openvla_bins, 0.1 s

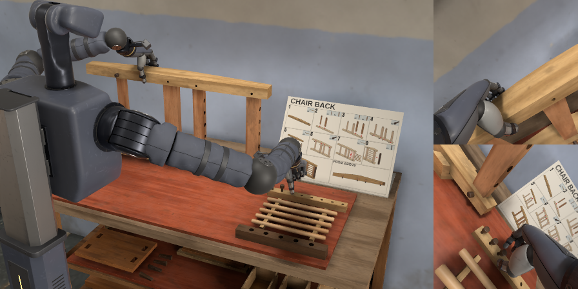R 256 145 1857, 16 90 41, 16 -43 89, 14, tips 15 26 124, 15 67 126, 6 44 74, -10 41 66, -21 39 59. L -246 -257 1988, 17 79 59, -40 60 -69, 64, tips 15 -8 125, 20 -87 125, 3 -86 125, -13 -85 121, -28 -86 109. Base. Camera 1000, -1 -90 -43

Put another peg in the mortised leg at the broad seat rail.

128 128 128 128 128 128 17 128 129 128 128 128 128 128 128 128 128 128 128 128 128 128 128 128 128 128 128 128 130 128 128 128 128 128 128 128 128 128 128 128 128 128 128 128 128 128 128
